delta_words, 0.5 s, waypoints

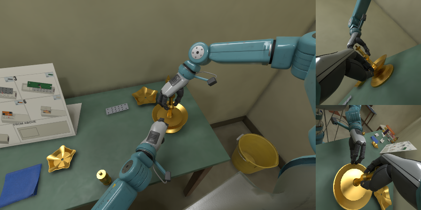R 51 456 398, 0 100 0, -93 0 -37, 22, tips 15 26 124, 21 64 125, 4 63 125. L 24 508 319, 23 74 63, -25 67 -70, 0, tips 14 -41 124, 21 -51 125, 4 -54 127. Base. Head -28 49. Camera 573, 0 75 66, 100 0 0

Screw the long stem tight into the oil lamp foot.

R away 1 cw 20 close 15t503523493i499486495m501491496 L left 1 down 3 tipaway 0t502500500i499502499m501505499
